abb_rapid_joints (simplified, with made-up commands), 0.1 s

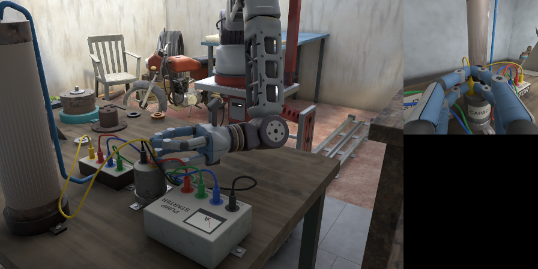R joints -39 65 88 69 -81 65, 969 257 112, 87 -49 2, -49 -87 0, 0, tips 18 -5 146, 18 4 147, -18 11 146, -18 -10 146. Torso joints 421. Camera 1405 703 395, -73 -57 -38, -61 80 -1
MoveAbsJ [-38.7,65.0,88.3,69.5,-81.3,65.1], v10, fine, tool0;
g_MoveTo 0.0;
Set_thumb [18.3,-5.3,145.9];
Set_index [18.4,3.5,146.9];
Set_middle [-18.4,10.5,145.7];
Set_ring [-18.4,-10.5,145.7];
Set_torso [421.4];

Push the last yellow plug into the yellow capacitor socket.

MoveAbsJ [-38.7,65.3,88.0,69.5,-81.0,65.0], v30, fine, tool0;
g_MoveTo 1.1;
Set_thumb [18.3,-18.3,145.9];
Set_index [18.4,17.5,146.0];
Set_middle [-18.4,17.5,145.7];
Set_ring [-18.4,-17.5,145.7];
